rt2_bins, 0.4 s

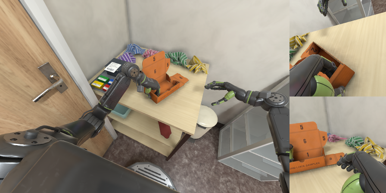R 565 -171 880, -18 73 -66, 86 44 26, 85, tips 15 -3 124, 21 97 125, 4 97 125, -13 97 122, -27 94 107. L 489 125 826, -4 -3 -100, -59 81 0, 6, tips 16 -35 123, 23 -60 124, 6 -53 124, -10 -43 57, -22 -42 51. Base. Camera 94 25 1334, 59 22 -78, 35 -94 0

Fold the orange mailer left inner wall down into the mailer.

0 95 104 134 103 117 129 30 128 128 128 128 128 128 128 128 128 128 128 128 128 128 128 126 131 128 126 129 80 255 128 128 128 128 128 128 128 128 128 128 128 128 128 128 128 128 128 128
